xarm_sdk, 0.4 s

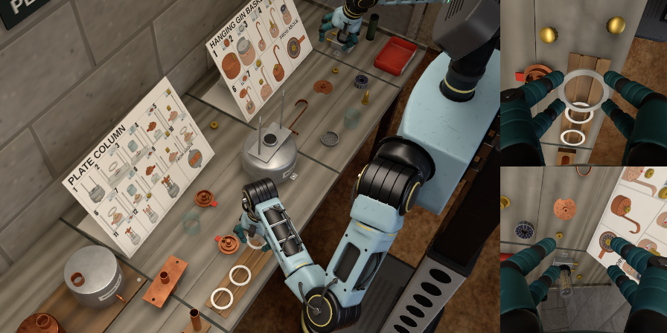R 469 -351 244, 32 -9 -94, 90 34 27, 58, tips 19 -37 131, 19 37 131, -19 37 131, -19 -37 131. L 335 276 80, 2 0 -100, -99 -17 -2, 41, tips 19 29 130, 19 -29 131, -19 -29 131, -19 29 131. Base. Camera -19 843 1358, 32 -48 -82, -83 -56 0
right.set_servo_cartesian([468.9, -350.8, 244.1, 164.2, 11.1, 107.6])
right.set_gripper_position(438)
right.move_thumb(18.6, -37.2, 130.8)
right.move_index(18.6, 36.6, 130.9)
right.move_middle(-18.6, 36.7, 130.8)
right.move_ring(-18.6, -36.6, 130.9)
left.set_servo_cartesian([334.6, 275.9, 80.2, -178.9, -0.1, -80.4])
left.set_gripper_position(315)
left.move_thumb(18.9, 28.9, 130.5)
left.move_index(18.6, -28.7, 130.6)
left.move_middle(-18.6, -29.3, 130.8)
left.move_ring(-18.6, 29.1, 130.9)
base.move(0.0, 0.0, 0.0)

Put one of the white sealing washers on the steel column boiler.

right.set_servo_cartesian([469.0, -351.0, 244.0, 164.1, 11.1, 107.7])
right.set_gripper_position(442)
right.move_thumb(18.6, -37.4, 130.8)
right.move_index(18.6, 37.2, 130.9)
right.move_middle(-18.6, 37.1, 130.8)
right.move_ring(-18.6, -37.2, 130.9)
left.set_servo_cartesian([363.2, 216.3, 202.2, -179.3, 0.0, -92.8])
left.set_gripper_position(204)
left.move_thumb(18.7, 22.5, 129.2)
left.move_index(18.6, -18.9, 128.6)
left.move_middle(-18.6, -17.7, 128.3)
left.move_ring(-18.6, 17.8, 128.5)
base.move(0.1, 0.0, 0.0)
